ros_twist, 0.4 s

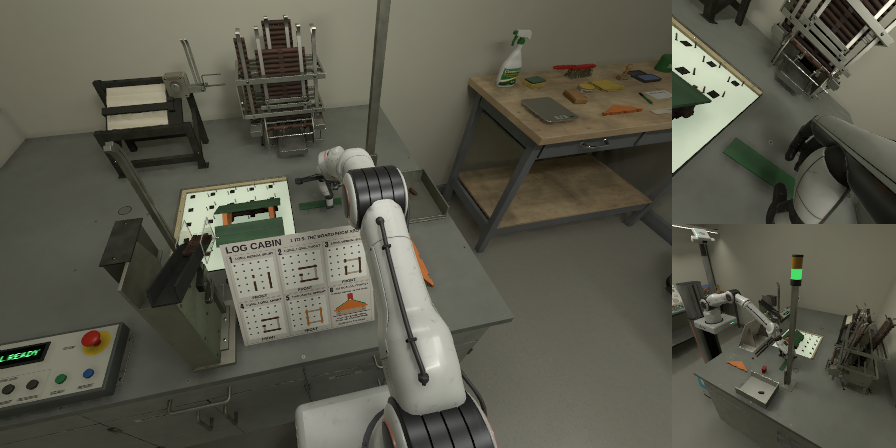R 895 -9 829, -1 -7 -100, 100 -1 0, 25, tips 23 34 154, 24 99 157, 9 62 106, -14 57 94, -30 55 85. Base. Head -12 47. Camera 21 140 1641, 67 -14 -73, -21 -98 0

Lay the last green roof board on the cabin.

twist: {linear: {x: 0.002, y: 0.002, z: 0.000}, angular: {x: 0.00, y: 0.00, z: 0.00}}
gripper: {position: 0.026}
thumb: {thumb_x: 0.000, thumb_y: 0.000, thumb_z: 0.000}
index: {index_x: 0.000, index_y: 0.000, index_z: 0.000}
middle: {middle_x: 0.000, middle_y: 0.000, middle_z: 0.000}
ring: {ring_x: 0.000, ring_y: 0.000, ring_z: 0.000}
little: {little_x: 0.000, little_y: 0.000, little_z: 0.000}
cmd_vel: {linear: {x: 0.000, y: 0.000}, angular: {z: 0.000}}
head: {pan: 0.00, tilt: 0.00}
